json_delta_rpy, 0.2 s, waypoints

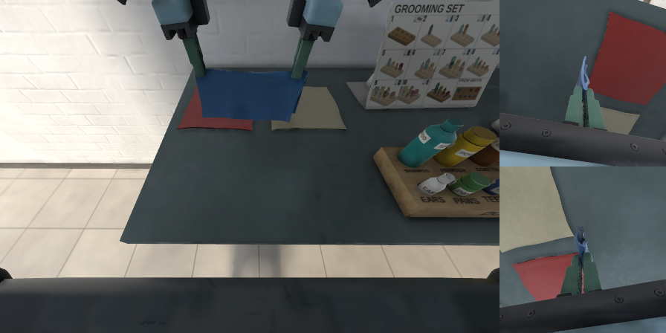R 610 -105 207, 0 10 -100, -100 1 1, 5. L 612 110 210, 0 -10 -100, 100 0 0, 5. Base. Head 0 54. Camera 221 0 386, 58 0 -81, 0 -100 0

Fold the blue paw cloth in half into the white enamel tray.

{"right": {"position": {"x": -0.2, "y": -0.8, "z": 0.1}, "rotation": {"roll": -0.1, "pitch": 0.0, "yaw": 0.1}, "grip": 0.04}, "left": {"position": {"x": -0.8, "y": 0.5, "z": 0.6}, "rotation": {"roll": 0.3, "pitch": 0.3, "yaw": -0.1}}, "base": {"forward": 0.0, "left": -19.9, "turn_left": -0.2}}
